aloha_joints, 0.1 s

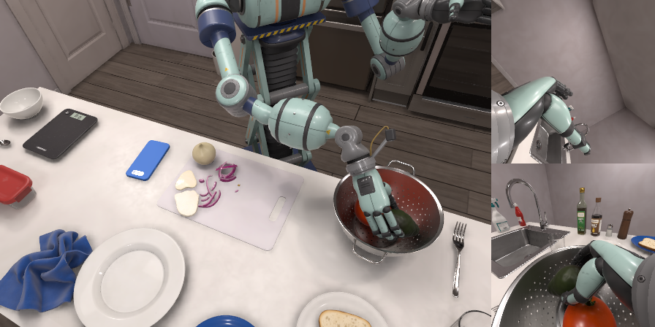R joints 67 11 -65 59 20 -52 98, 801 -33 103, 39 47 -79, 84 -53 10, 58, tips 14 9 124, 21 83 125, 4 83 125, -13 77 122. L joints 29 18 -7 137 -12 -69 116, 569 247 418, 88 -44 17, -44 -90 -5, 96, tips 15 12 123, 21 -106 124, 4 -106 125, -13 -107 122. Torso joints 481. Camera 1083 -439 795, -63 16 -76, 32 94 -8
[0.504, 0.307, -0.123, 2.399, -0.218, -1.205, 2.018, 1.00, 0.015, 0.012, 0.123, 0.021, -0.106, 0.124, 0.004, -0.106, 0.125, -0.013, -0.107, 0.122, 1.167, 0.193, -1.135, 1.023, 0.354, -0.910, 1.705, 0.61, 0.014, 0.009, 0.124, 0.021, 0.083, 0.125, 0.004, 0.083, 0.125, -0.013, 0.077, 0.122, 0.481]

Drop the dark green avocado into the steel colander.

[0.504, 0.307, -0.123, 2.400, -0.218, -1.205, 2.018, 1.00, 0.015, 0.012, 0.123, 0.021, -0.106, 0.124, 0.004, -0.106, 0.125, -0.013, -0.107, 0.122, 1.174, 0.210, -1.127, 1.061, 0.367, -0.937, 1.695, 0.61, 0.014, 0.009, 0.124, 0.021, 0.084, 0.125, 0.004, 0.084, 0.125, -0.013, 0.079, 0.122, 0.481]
